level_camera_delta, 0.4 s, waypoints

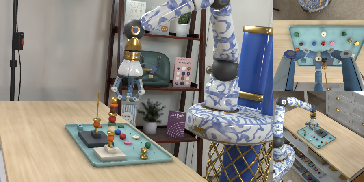R -6 266 1254, 0 100 1, -11 1 -99, 13, tips 0 -15 132, 13 7 132, -12 7 132. Camera 406, 2 18 98, 100 -9 0

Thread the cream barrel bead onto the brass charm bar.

R401434423500500500487t500505497i492496495m508496495
